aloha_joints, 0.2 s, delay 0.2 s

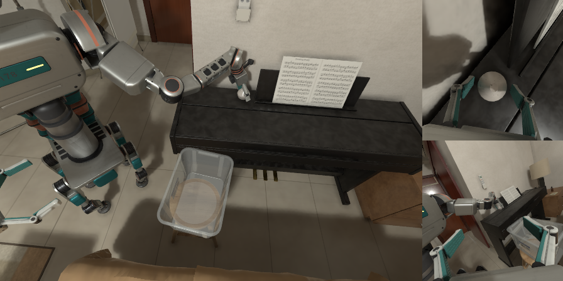R joints 40 24 -16 105 -95 93 -69, 509 -64 1033, -14 99 -7, 98 12 -18, 144. L joints 72 20 82 74 96 93 -48, 434 868 794, 12 35 -93, 95 -32 0, 96. Torso joints 223. Camera 972 132 1562, -42 39 -82, 65 76 3
[1.264, 0.348, 1.435, 1.300, 1.683, 1.632, -0.833, 0.67, 0.692, 0.423, -0.282, 1.828, -1.660, 1.631, -1.201, 1.00, 0.223]

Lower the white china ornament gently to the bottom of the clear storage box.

[1.265, 0.349, 1.435, 1.300, 1.683, 1.632, -0.833, 0.39, 0.692, 0.423, -0.282, 1.828, -1.660, 1.631, -1.201, 1.00, 0.223]
